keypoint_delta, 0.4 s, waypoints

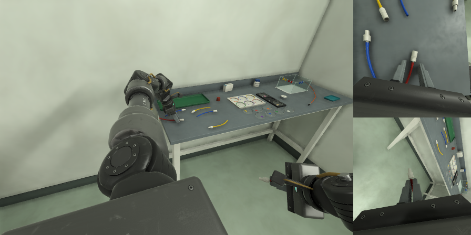R 287 410 269, -4 74 67, 10 -66 74, 6. L 4 561 800, 43 90 2, 6 0 -100, 32. Camera 576, 0 57 82, 100 0 0

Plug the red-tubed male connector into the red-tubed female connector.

R499500500502497505501504496 L500501500498500532501500468
